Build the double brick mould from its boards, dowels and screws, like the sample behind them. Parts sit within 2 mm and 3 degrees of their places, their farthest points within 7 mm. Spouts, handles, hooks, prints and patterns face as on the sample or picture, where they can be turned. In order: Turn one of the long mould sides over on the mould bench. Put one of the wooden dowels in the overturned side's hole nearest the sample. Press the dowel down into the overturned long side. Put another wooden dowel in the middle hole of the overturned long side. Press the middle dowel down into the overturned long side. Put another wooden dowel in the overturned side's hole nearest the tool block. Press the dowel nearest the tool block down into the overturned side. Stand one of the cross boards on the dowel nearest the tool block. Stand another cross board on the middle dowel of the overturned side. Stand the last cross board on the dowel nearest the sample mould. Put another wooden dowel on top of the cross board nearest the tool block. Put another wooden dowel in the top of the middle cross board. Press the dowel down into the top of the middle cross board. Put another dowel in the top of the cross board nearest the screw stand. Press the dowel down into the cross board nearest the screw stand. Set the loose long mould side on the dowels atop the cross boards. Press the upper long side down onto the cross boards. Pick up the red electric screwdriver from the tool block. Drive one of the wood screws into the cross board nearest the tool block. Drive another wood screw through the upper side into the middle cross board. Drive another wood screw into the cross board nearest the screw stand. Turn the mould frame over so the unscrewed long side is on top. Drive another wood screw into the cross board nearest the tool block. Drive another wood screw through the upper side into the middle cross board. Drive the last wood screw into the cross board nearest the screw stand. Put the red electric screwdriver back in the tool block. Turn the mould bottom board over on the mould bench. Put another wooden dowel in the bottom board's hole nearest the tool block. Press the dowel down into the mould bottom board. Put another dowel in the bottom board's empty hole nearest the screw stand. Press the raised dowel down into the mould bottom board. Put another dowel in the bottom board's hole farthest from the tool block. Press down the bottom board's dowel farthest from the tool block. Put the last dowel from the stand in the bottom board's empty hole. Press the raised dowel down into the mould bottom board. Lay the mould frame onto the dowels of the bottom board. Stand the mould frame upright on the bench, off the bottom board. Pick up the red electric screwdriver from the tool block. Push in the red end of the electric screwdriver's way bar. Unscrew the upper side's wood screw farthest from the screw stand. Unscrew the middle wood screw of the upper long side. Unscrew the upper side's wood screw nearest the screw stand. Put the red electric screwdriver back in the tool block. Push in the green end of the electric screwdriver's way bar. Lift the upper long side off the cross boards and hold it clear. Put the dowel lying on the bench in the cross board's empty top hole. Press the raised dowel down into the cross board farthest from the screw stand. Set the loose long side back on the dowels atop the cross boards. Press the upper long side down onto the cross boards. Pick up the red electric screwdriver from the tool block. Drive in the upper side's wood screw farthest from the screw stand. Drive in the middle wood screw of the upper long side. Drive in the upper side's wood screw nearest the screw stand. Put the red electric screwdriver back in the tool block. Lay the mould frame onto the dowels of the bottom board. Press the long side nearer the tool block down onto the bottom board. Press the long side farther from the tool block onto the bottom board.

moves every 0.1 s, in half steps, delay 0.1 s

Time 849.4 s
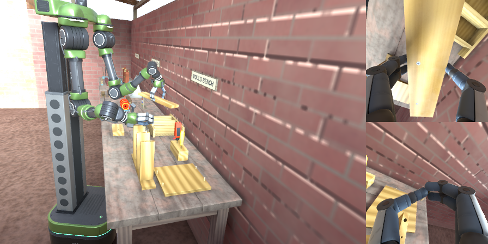C519 R467599534598510516518434427000t500493629i512505629m488508631e358599575 L460601673497600503573500568068t500543645i512457646m488457646e383596682

hold
hold
hold
hold
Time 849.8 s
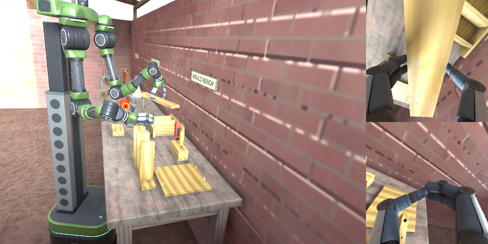C519 R468599536598510516519434427000t500493629i512505629m488508631e357599574 L461601674497600502573501568068t500543645i512457646m488457646e383596681

hold
hold
hold
hold
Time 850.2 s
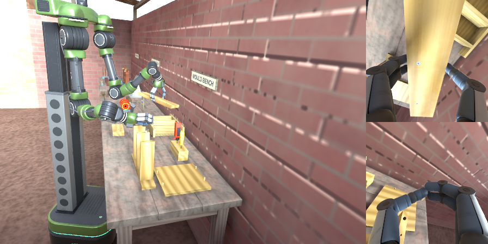C519 R467599535598510516518434427000t500493629i512505629m488508631e357599574 L461601673497600502573501568068t500543645i512457646m488457646e383596681

hold
hold
hold
R494526498 L496496500
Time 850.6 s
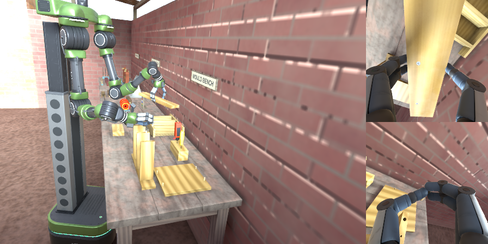C519 R468599535598510516518434427000t500493629i512505629m488508631e357599574 L461601673497600502573501568068t500543645i512457646m488457646e383596681

R492554496
R492572496500502500500
R492568498
R494556498
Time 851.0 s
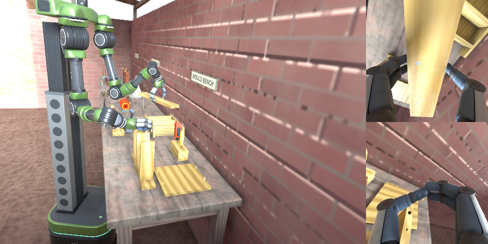C519 R467608534598510516518434427000t500493629i512505629m488508631e356599575 L461601673497600502573501568068t500543645i512457646m488457646e383596681

R496544500
R498528500
hold
hold
